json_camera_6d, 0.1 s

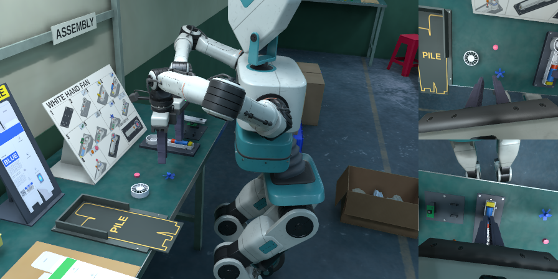R -112 -12 1510, -4 88 47, -27 44 -85, 6. L -147 55 1268, -4 88 47, 2 -47 88, 26. Base. Camera 755, 4 -88 -47
{"right": {"position": [-0.112, -0.012, 1.510], "rotation": [0.961, 0.163, -0.223, -0.273, 0.444, -0.853], "gripper": 0.006}, "left": {"position": [-0.147, 0.055, 1.268], "rotation": [-0.999, -0.042, -0.003, 0.017, -0.468, 0.884], "gripper": 0.026}, "base": [0.000, 0.000, 0.000]}

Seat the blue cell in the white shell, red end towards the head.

{"right": {"position": [-0.112, -0.011, 1.511], "rotation": [0.961, 0.164, -0.223, -0.274, 0.444, -0.853], "gripper": 0.007}, "left": {"position": [-0.148, 0.055, 1.268], "rotation": [-0.999, -0.042, -0.003, 0.017, -0.468, 0.884], "gripper": 0.026}, "base": [0.000, 0.000, 0.000]}
